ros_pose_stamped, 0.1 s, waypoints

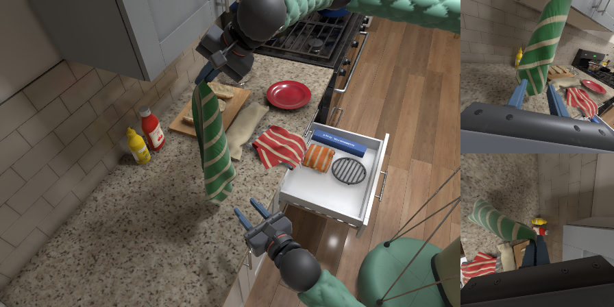R 936 -38 958, 66 -12 -75, 74 -12 67, 2. L 841 127 670, 60 -79 -14, -79 -61 0, 40. Base. Camera 796 518 1366, 11 -64 -76, -99 -7 -8
right_pose: {position: {x: 0.9363, y: -0.0376, z: 0.9580}, orientation: {x: 0.714, y: 0.603, z: 0.228, w: 0.273}}
right_gripper: {position: 0.0019}
left_pose: {position: {x: 0.8408, y: 0.1270, z: 0.6696}, orientation: {x: 0.676, y: -0.334, z: 0.588, w: 0.292}}
left_gripper: {position: 0.0404}
base: {forward: 0.0000, left: 0.0000, turn_left: 0.000}

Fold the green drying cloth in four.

right_pose: {position: {x: 0.9369, y: -0.0368, z: 0.9584}, orientation: {x: 0.713, y: 0.602, z: 0.232, w: 0.274}}
right_gripper: {position: 0.0000}
left_pose: {position: {x: 0.8403, y: 0.1280, z: 0.6696}, orientation: {x: 0.676, y: -0.336, z: 0.588, w: 0.290}}
base: {forward: 0.0003, left: -0.0002, turn_left: 0.001}
